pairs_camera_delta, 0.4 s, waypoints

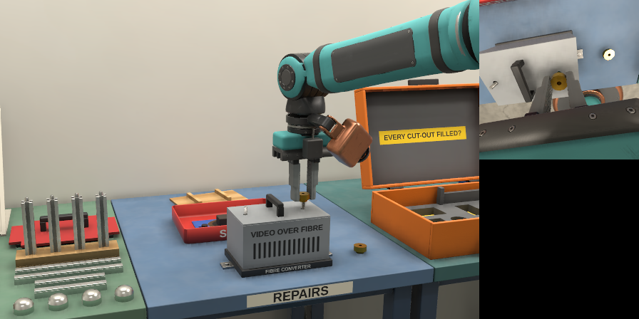R 121 65 1148, 0 97 23, 93 -9 35, 23. Camera 454, 0 -97 -23

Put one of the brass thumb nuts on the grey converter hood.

position x=+0 y=+7 z=+1 grip=-22
